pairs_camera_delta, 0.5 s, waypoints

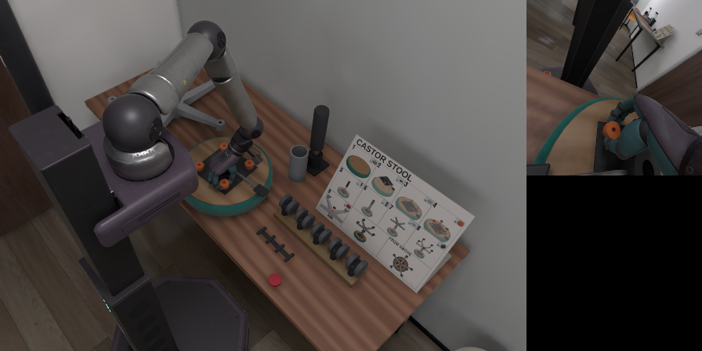R -133 27 1550, -1 63 77, -90 33 -28, 24, tips 14 25 124, 24 63 125, 6 65 125, -10 43 56, -22 42 51. Base. Camera 1307, 1 -64 -77

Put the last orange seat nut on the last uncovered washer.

position x=+1 y=+0 z=+0 rotation rx=+0.1 ry=+0.3 rz=+0.4 grip=+7 thumb thumb_x=+0 thumb_y=-5 thumb_z=+0 index index_x=+0 index_y=+5 index_z=+0 middle middle_x=+0 middle_y=+5 middle_z=+0 ring ring_x=-1 ring_y=+0 ring_z=-1 little little_x=+0 little_y=+0 little_z=+0 | base forward=+0 left=+0 turn_left=+0.0
